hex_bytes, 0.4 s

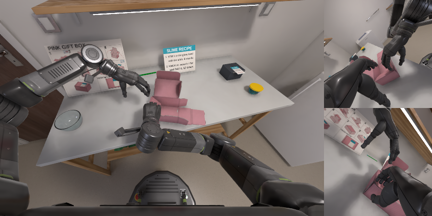R -62 453 308, -3 91 42, -3 -42 91, 40, tips 15 19 124, 21 74 126, 4 75 126, -13 75 122, -27 77 110. L -126 378 376, 17 98 -1, -98 17 7, 96, tips 15 13 123, 21 -106 124, 4 -107 125, -13 -107 121, -28 -105 102. Base. Head 0 48. Camera 1330, 0 79 61, 100 0 0

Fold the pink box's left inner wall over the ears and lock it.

7FB7FF7FE8008008009A980080080080F80E80580080080080080080080080080077F55494C90983E92039580275780C7FE8F280E8018DD7FA8028C780180086E833800800800800800
